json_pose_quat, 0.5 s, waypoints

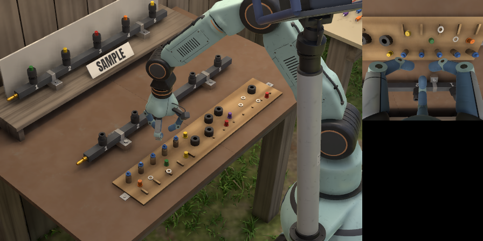R 429 162 898, 0 1 -100, 50 87 1, 31, tips 0 -27 133, 19 11 133, -19 11 133. Base. Camera -495 1148 2109, 49 -57 -65, -75 -66 2
{"arm": {"position": [0.429, 0.162, 0.898], "rotation": [0.001, -0.258, -0.966, -0.003], "gripper": 0.031, "thumb": [0.000, -0.027, 0.133], "index": [0.019, 0.011, 0.133], "middle": [-0.019, 0.011, 0.133]}, "base": [0.000, 0.000, 0.000]}

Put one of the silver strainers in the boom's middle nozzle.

{"arm": {"position": [0.429, 0.163, 0.884], "rotation": [0.001, -0.257, -0.966, -0.004], "gripper": 0.019, "thumb": [0.000, -0.020, 0.133], "index": [0.015, 0.009, 0.132], "middle": [-0.015, 0.009, 0.131]}}
